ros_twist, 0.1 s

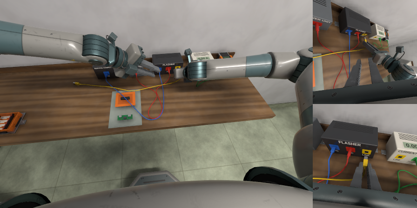R 685 -202 45, 70 1 -71, 2 -100 0, 13. L 573 -44 177, 32 -69 -65, 1 -68 73, 24. Base. Camera 128 -8 566, 57 -6 -82, -10 -100 0

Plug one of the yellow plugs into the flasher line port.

right_twist: {linear: {x: 0.041, y: 0.006, z: 0.011}, angular: {x: 0.02, y: 0.10, z: 0.00}}
right_gripper: {position: 0.000}
left_twist: {linear: {x: 0.000, y: 0.000, z: 0.000}, angular: {x: 0.00, y: 0.00, z: 0.00}}
left_gripper: {position: 0.024}
cmd_vel: {linear: {x: 0.000, y: 0.000}, angular: {z: 0.00}}
